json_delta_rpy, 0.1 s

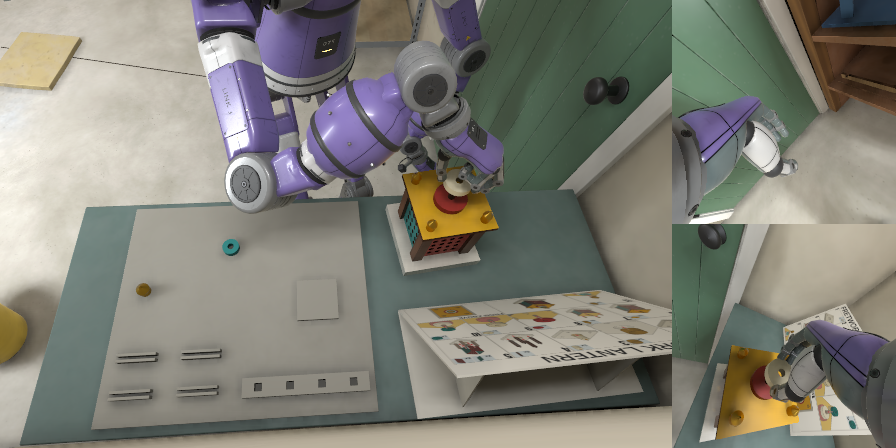R 447 61 1038, 3 -1 -100, 67 74 1, 40, tips 14 17 124, 24 71 125, 7 73 125, -10 43 56. L 168 302 471, -5 -6 -100, -64 -77 8, 40, tips 15 -19 124, 21 -74 125, 4 -74 125, -12 -75 122. Base. Camera 682 -299 1572, -41 22 -89, 43 90 2

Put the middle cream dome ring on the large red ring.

{"right": {"position": {"x": 0.4, "y": -0.1, "z": -0.5}, "grip": 0.26}}
